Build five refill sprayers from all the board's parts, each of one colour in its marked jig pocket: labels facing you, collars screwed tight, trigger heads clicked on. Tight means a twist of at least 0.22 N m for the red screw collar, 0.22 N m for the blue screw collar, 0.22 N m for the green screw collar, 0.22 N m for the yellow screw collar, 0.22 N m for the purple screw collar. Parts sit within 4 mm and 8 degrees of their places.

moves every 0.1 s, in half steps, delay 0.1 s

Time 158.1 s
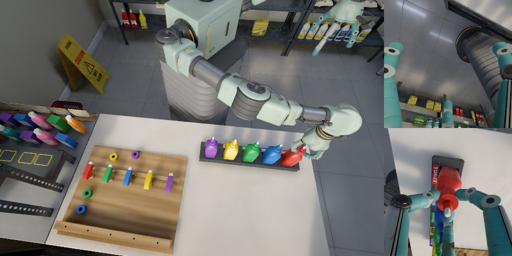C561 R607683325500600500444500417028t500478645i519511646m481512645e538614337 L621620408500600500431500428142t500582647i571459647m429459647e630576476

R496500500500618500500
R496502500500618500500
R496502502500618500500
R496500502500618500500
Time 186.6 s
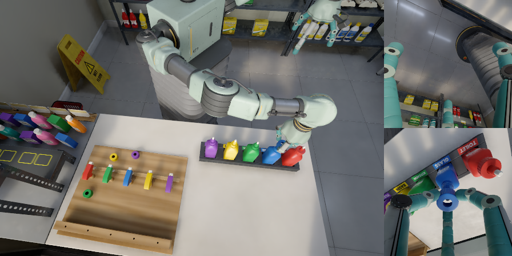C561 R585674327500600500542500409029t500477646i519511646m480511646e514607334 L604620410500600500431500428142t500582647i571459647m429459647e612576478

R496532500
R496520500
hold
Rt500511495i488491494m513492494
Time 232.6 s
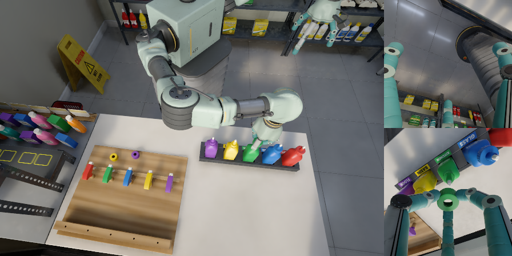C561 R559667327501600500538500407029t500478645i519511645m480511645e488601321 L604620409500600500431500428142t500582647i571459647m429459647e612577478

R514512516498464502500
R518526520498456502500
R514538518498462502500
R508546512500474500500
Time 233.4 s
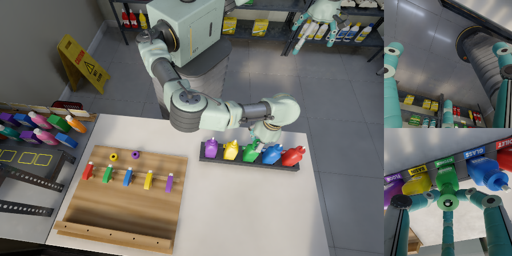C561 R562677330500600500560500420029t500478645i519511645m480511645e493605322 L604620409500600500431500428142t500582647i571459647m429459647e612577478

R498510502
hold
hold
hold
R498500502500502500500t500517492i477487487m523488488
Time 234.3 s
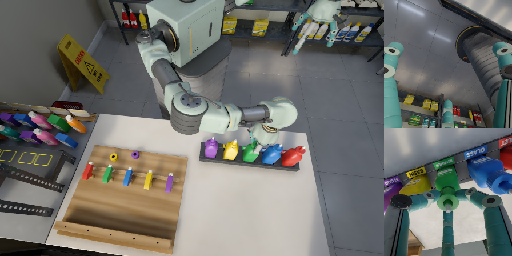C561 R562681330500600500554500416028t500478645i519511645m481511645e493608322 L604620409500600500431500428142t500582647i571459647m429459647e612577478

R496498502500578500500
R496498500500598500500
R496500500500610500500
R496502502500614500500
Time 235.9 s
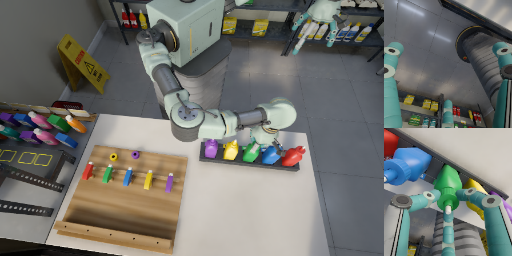C561 R562681330500600500402500521028t500478645i519511645m481512645e492617320 L604620409500600500431500428142t500582647i571459647m429459647e612577477

R498502502498614500500
R496500502500614500500
R498502502500614500500
R498502502500616500500
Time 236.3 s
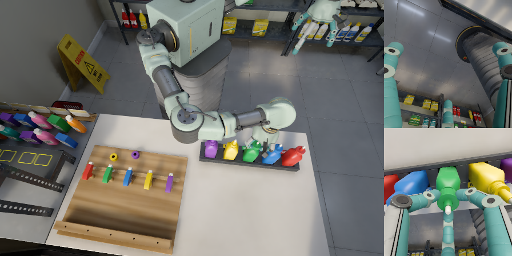C561 R562681330500600500435500576028t500478645i519511645m481512645e492620320 L604620409500600500431500428142t500582647i571459647m429459647e612577477

R498502502500616500500
R498500502500616500500
R498502502500616500500
R498502502500616500500
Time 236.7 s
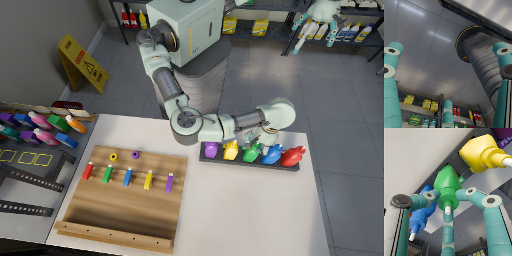C561 R562682330500600500494500600028t500478645i519511645m481512645e492624320 L604620409500600500431500428142t500582647i571459647m429459647e612577477

R498502502500616500500
R498502502500616500500
R498502502500616500500
R498502502500616500500
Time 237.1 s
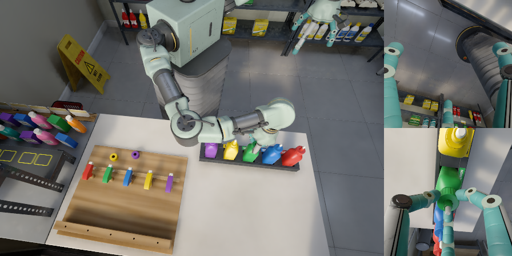C561 R562682330500600500556500583028t500478645i519511645m481512645e492628321 L604620409500600500431500428142t500582647i571459647m429459647e612577477

R498502502500614500500
R498502502500614500500
R498502502500614500500
R498502502500610500500
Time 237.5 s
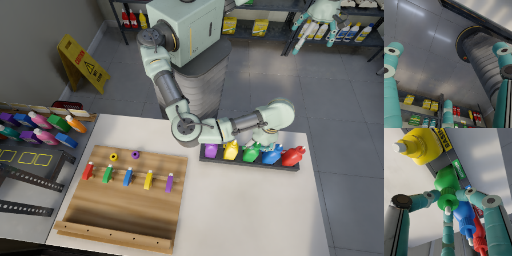C561 R562682330500600500594500533028t500478645i519511645m481512645e493632321 L604620409500600500431500428142t500582647i571459647m429459647e612577477

R498502502500580500500i475488485m523485486
hold
hold
hold
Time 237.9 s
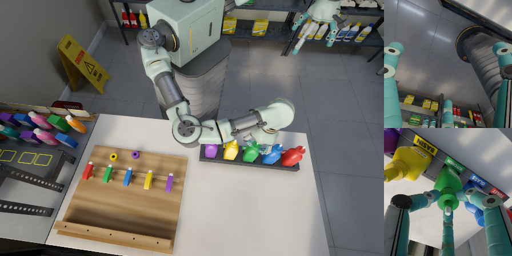C561 R562682330500600500600500491028t500478645i519511645m481511645e493636322 L604620409500600500431500428142t500582647i571459647m429459647e612577477

hold
R498498500500500500500
hold
hold
R498498502
R498498502500500500500
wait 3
Rt500517492i477488487m523487487
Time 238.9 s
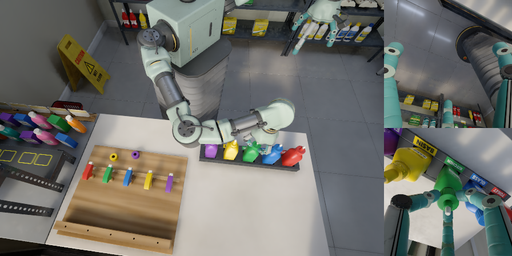C561 R562682330500600500599500489028t500478645i519511645m481511645e493636322 L604620409500600500431500428142t500582647i571459647m429459647e612577477

R498500500500498500500t500509497i488494495m512494495
R498502500500492500500t500499500i500500501m500500501
R498502502500482500500t500498500i501501500m499501500
R498502502500464500500t500497500i502501500m498501500
R496502500500426500500i502501499m498501499
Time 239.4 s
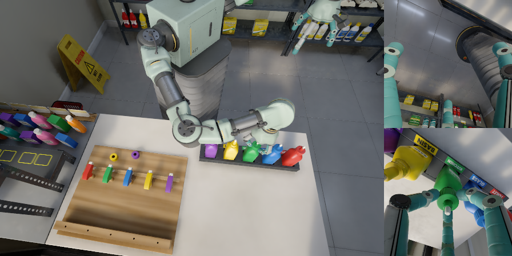C561 R562682330500600500600500495032t500476646i520513646m479512646e493635322 L604620409500600500431500428142t500582647i571459647m429459647e612576478

R496498500500388500500
R498496500500360500500m499501500
R498494502500348500500m500501500
R498496502500344500500t500499500i502501501m499501501
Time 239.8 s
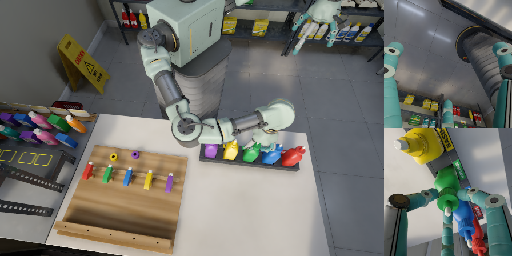C561 R562682330500600500585500553036t500474646i522513645m477513645e493632321 L604620409500600500431500428142t500582647i571459647m429459647e612577478

R496496502500342500500
R498496502500342500500t500498501i502501501m498501501
R498496502502342500500t500498501i502501501
R498496502502342500500
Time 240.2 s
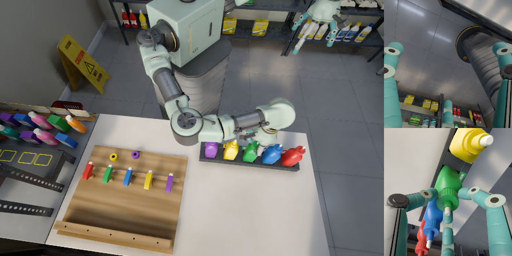C561 R562682330500600500513500599039t500473646i523514646m476514646e492625320 L604620409500600500431500428142t500582647i571459647m429459647e612576478

R498496500500342500500t500499500
R498496502500342500500t500499500
R498496502500342500500e510476504
R498496502500342500500
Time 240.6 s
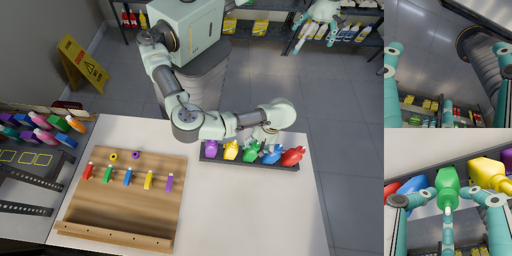C561 R562682330499600500431500572041t500471647i525515647m476514646e493619320 L604620409500600500431500428142t500582647i571459647m429459647e612577478

R496498500500342500500
R498496500502342500500
R498496502502342500500
R498496502502344500500
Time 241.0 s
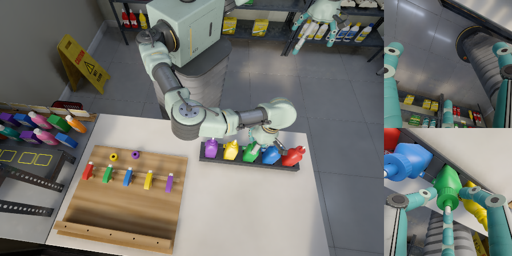C561 R562682330499600500400499492041t500471647i525515647m476514646e493615321 L604620409500600500431500428142t500582647i571459647m429459647e612576478

R496496502500344500500
R496496502500342500500
R498496502502342500500
R498496500502342500500
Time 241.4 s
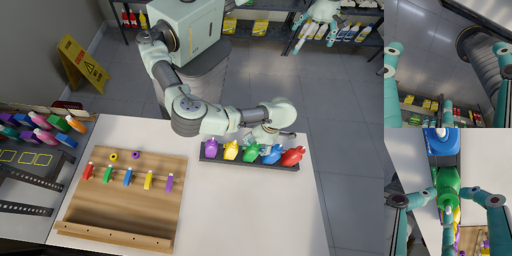C561 R562682330499600499443499418041t500471647i525515647m476514646e493611321 L604620409500600500431500428142t500582647i571459647m429459647e612576478

R498496500502342500500
R498496500500342500500
R498496502500350500500
R498498502500392500500
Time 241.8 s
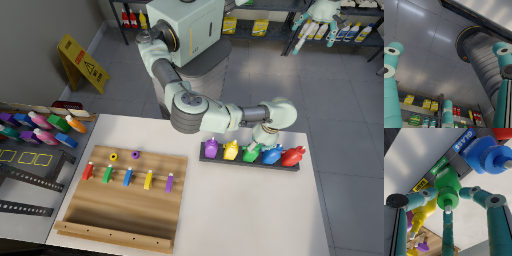C561 R562681330500600500527500404041t500471647i525515647m476514646e494607322 L604620409500600500431500428142t500582647i571459647m429459647e612576478

R498498502502440500500
hold
R498496500500494500500
hold
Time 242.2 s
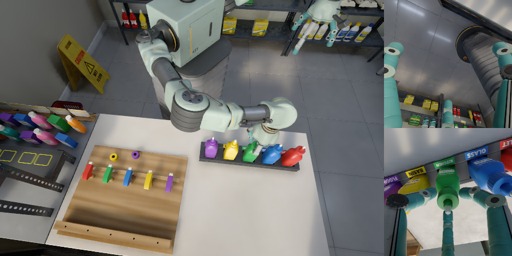C561 R562681330500600500560500420041t500471647i525515647m476514646e494606322 L604620409500600500431500428142t500582647i571459647m429459647e612576478

hold
Rt500505500i496497500m504498500
R498498502500504500500
R498498502500508500500t500505500i496497500
R498498502500510500500t500504500i496498500m504498500
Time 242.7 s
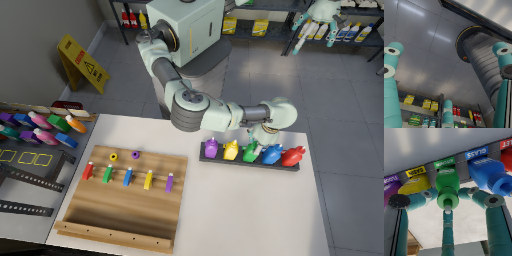C561 R562681330499600500560500420035t500475647i522513647m478513646e494606322 L604620409500600500431500428142t500582647i571459647m429459647e612576478

R496498502500510500500t500505498i494496497m505497498
R496500502500508500500t500513495i484491492m515491493
R496502502500526500500t500520490i475486485m524486486
R498502502500560500500t500521489i474485484m525485484
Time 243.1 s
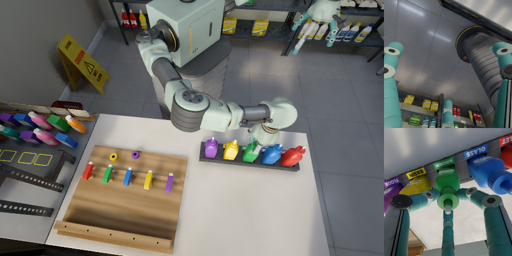C561 R562681330499600500556500417031t500477647i520512646m480512646e494606322 L604620409500600500431500428142t500582647i571459647m429459647e612576478

R498502502498592500500t500520490m524485485
R498502500498610500500
R498502500498616500500i474487485m522484486
R498502500500618498500
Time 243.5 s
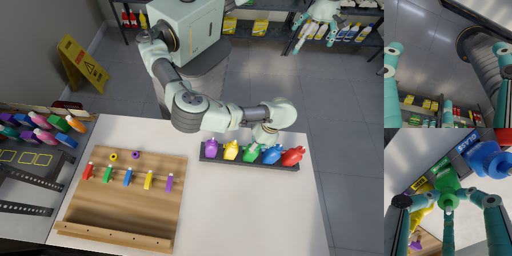C561 R562682330499600500518500402029t500478646i520511646m482512645e494607322 L604620409500600500431500428142t500582647i571459647m429459647e612576478

R498500500500618498500
R496502502500618500500
R496502502498618500500
R496502500498618500500
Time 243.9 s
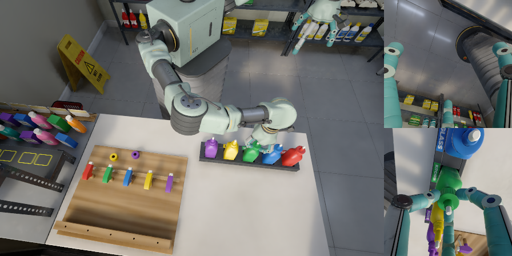C561 R562682330500600500454500411029t500478646i520511646m482512645e493609322 L604620409500600500431500428142t500582647i571459647m429459647e612577477

R496500500498618500500
R496500500500618500500i473488485
R498502500500618500500
R496502500500618500500
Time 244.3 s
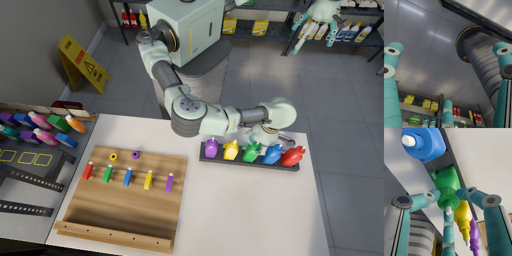C561 R562682330500600500409500458029t500478646i520511646m482512645e493612321 L604620409500600500431500428142t500582647i571459647m429459647e612577477

R496502502500618500500
R496500502498618500500
R496502502498618500500
R496502500500618500500
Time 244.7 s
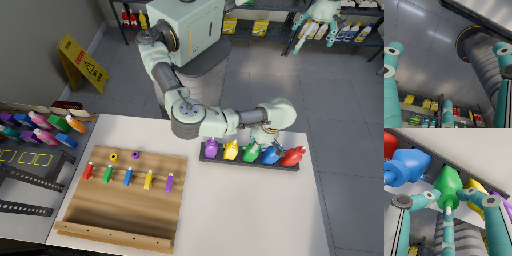C561 R562682330500600500403500523029t500478646i520511646m481512645e493615321 L604620409500600500431500428142t500582647i571459647m429459647e612577477

R496502500500618500500
R496500500500618500500
R496500502500618500500m522483486
R498502502500618500500
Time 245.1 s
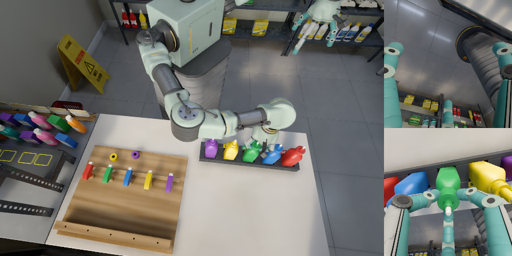C561 R562682330500600500437500578029t500478646i520511646m481512645e492618320 L604620409500600500431500428142t500582647i571459647m429459647e612576478

R498502502500618500500
R498502502500618500500
R498502502500618500500
R498502502500618500500
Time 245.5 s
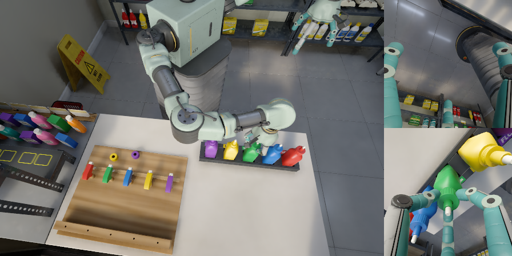C561 R562682330500600500499500600029t500478646i520512646m481511645e492621320 L604620409500600500431500428142t500582647i571459647m429459647e612576478

R498500502500618500500
R498502502500618502500
R498502502500618500500
R498502502500618500500
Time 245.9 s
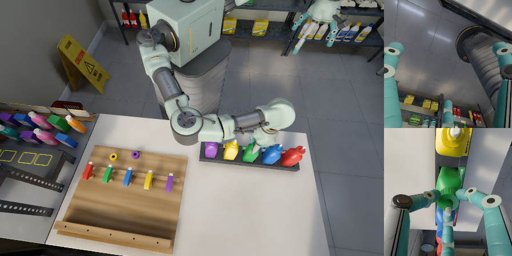C561 R562682330500600500561500580029t500478646i520512646m481511645e492625320 L604620409500600500431500428142t500582647i571459647m429459647e612577478

R498502502498618500500
R498502502500618500500
R498502502500612500500
R498502502500580500500
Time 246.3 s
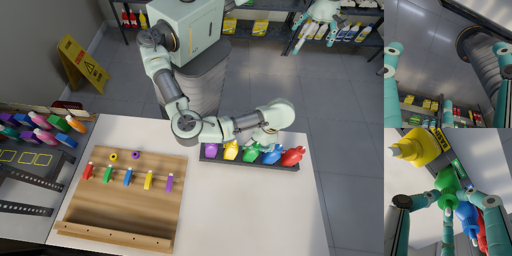C561 R562682330500600500597500525029t500478646i520511646m481511645e493629321 L604620409500600500431500428142t500582647i571459647m429459647e612577477

R498502502500544500500
hold
R498500502500504500500
hold
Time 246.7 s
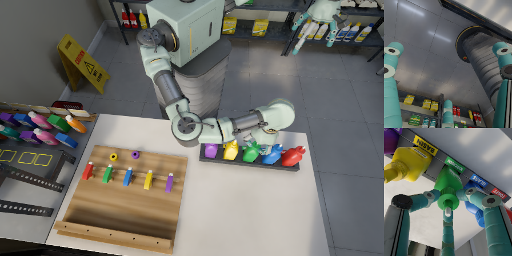C561 R562682330500600500600500490029t500478646i520511646m481511645e493631321 L604620409500600500431500428142t500582647i571459647m429459647e612577477

hold
R498498502
hold
hold
hold
R498498502500500500500
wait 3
R498500502500498500500t500514494i481491490m516488491
R498502500500494500500t500504499i494497498m505496498
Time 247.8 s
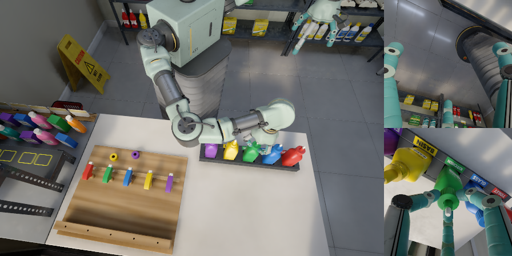C561 R562682330500600500599500490029t500478646i519512646m481511645e493631321 L604620409500600500431500428142t500582647i571459647m429459647e612576478

R498502500500482500500t500499500i501500500m499500500
R498502500500466500500t500498500i502501500m499501500
R498500502500430500500t500497500i503502500m498502500
R498500502500394500500m498502500
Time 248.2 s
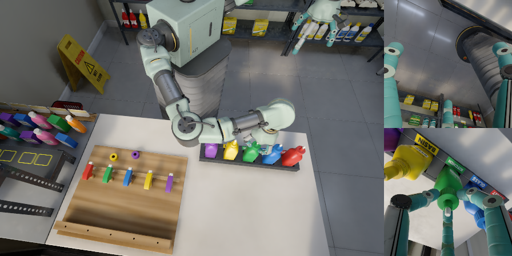C561 R562682330499600500600501498033t500476646i521513646m479512646e493631321 L604620409500600500431500428142t500582647i571459647m429459647e612576478

R498498502500366500500
R496496502500356500500t500498500i502501500
R496496502500354500500t500498500m498501500
R496496500500352500500t500498500
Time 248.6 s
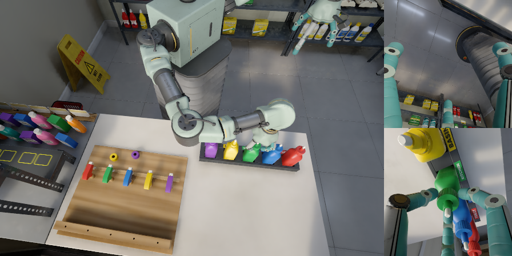C561 R562683330499600500581501559038t500473646i523514646m477514646e493626321 L604620409500600500431500428142t500582647i571459647m429459647e612577478

R498496500502352500500
R498496500502352500500
R498496502502352500500m500500501
R498496502500352500500i501500500
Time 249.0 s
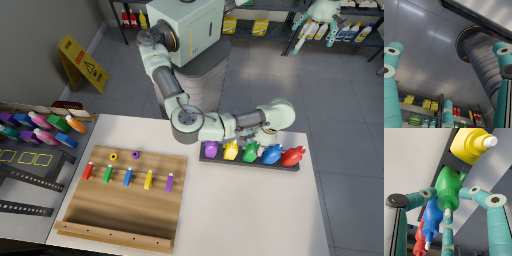C561 R562683330500600500511500599041t500471646i524515646m475514646e492621320 L604620409500600500431500428142t500582647i571459647m429459647e612576478

R498496502500352500500
R498496502500352500500
R498496502500352500500
R498496502500352500500
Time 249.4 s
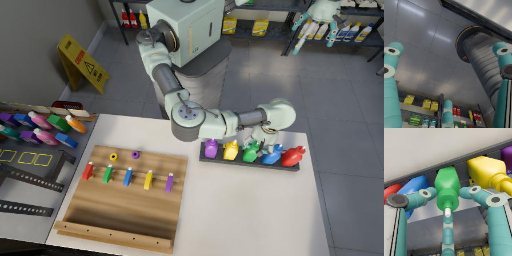C561 R562683330500600500434500575042t500471646i525515646m475514647e493616321 L604620409500600500431500428142t500582647i571459647m429459647e612576478

R498496502500352500500
R498496500502352500500
R496498500502352500500
R496496500502352500500
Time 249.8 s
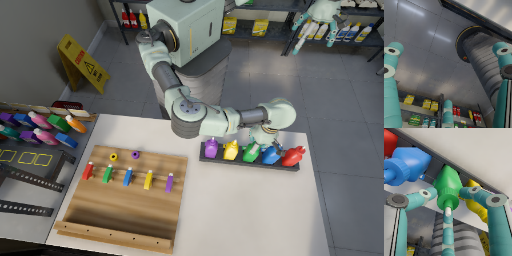C561 R562682330500600499400500501042t500471646i525515646m475514647e493612321 L604620409500600500431500428142t500582647i571459647m429459647e612576478

R498498502500352500500
R498496502500352500500
R498498502500352500500
R498496502500352500500
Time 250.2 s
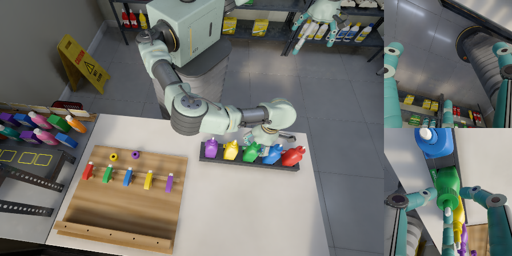C561 R562682330500600500432500427042t500471646i525515646m475514647e494609322 L604620409500600500431500428142t500582647i571459647m429459647e612576478

R498496502500352500500
R498496502500352500500
R496498502502352500500
R498496500502360500500
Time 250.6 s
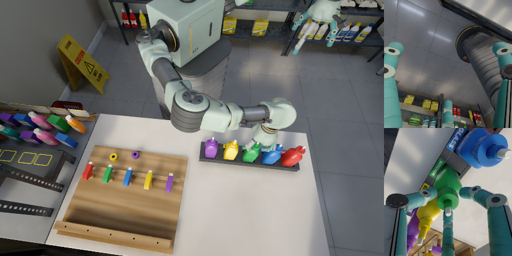C561 R562682330500600499508499400042t500471646i525515646m475514647e494606322 L604620409500600500431500428142t500582647i571459647m429459647e612576478

R498498500500398500500
R498496500500442500500
hold
hold
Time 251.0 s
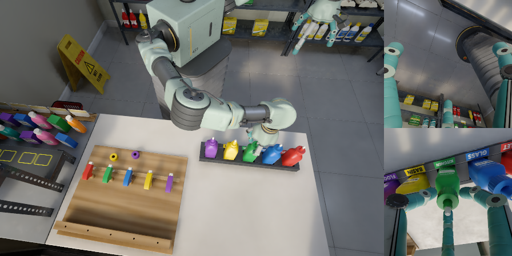C561 R562682330500600500566500425042t500471646i525515646m475514647e494604323 L604620409500600500431500428142t500582647i571459647m429459647e612576478

hold
hold
R498498502500502500500t500505500i496498500m505497500
R498498502500506500500
R498498502500508500500m505497500
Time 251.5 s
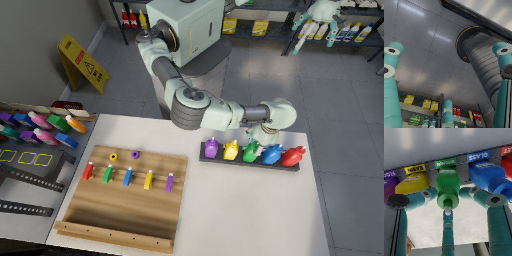C561 R562682330500600500567500426038t500474646i524514646m477513647e494604323 L604620409500600500431500428142t500582647i571459647m429459647e612576478

R496498502500510500500t500504500i496498500m503498500
R496498502500508500500t500499500i496498500m501499499
R496500502500510500500t500504498i496497498m506496497
R498502502500528500500t500511495i487492493m515491492
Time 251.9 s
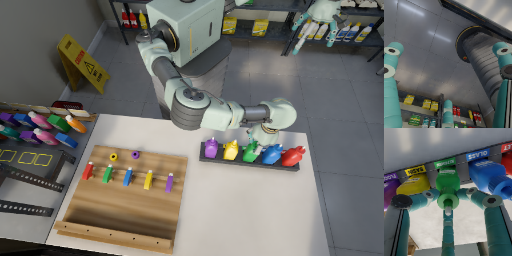C561 R562682330500600500564500423032t500475647i521512647m480512647e494604323 L604620409500600500431500428142t500582647i571459647m429459647e612576478

R498502502500560500500t500516493i482490490m520488489
R498500502498590500500m518488490
R498500502498608500500
R498500502498616500500
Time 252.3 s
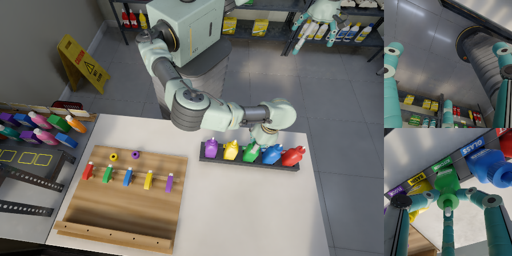C561 R562682330499600500535500406029t500477646i520511645m482511646e494605323 L604620409500600500431500428142t500582647i571459647m429459647e612576478

R498500500500618498500
R498502500500618498500t500516493i480490490m520487489
R498502500500618500500t500518492i478489488m522485487
R498500502500618500500t500520491i475487486m525484485
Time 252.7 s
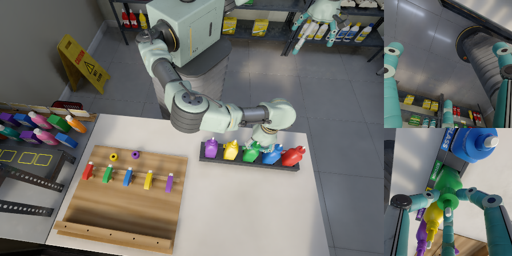C561 R562683330500600500470500405029t500477646i520511645m482511646e494607322 L604620409500600500431500428142t500582647i571459647m429459647e612576478

R498500502498618500500
R498502502498618500500t500520490i476487486
R498502500498618500500
R498502500500618500500
